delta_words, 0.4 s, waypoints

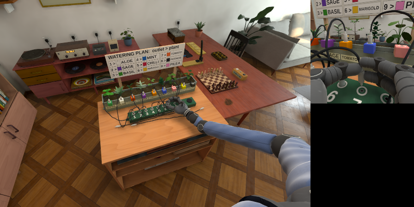R 111 826 818, -63 6 78, 78 5 62, 0, tips 0 -14 159, 15 4 160, -15 13 161. Base. Camera 919, 0 73 69, 100 0 0

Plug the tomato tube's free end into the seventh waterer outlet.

R right 3 down 4 near 3 close 1t500508496i500494496m500492496 B501501500
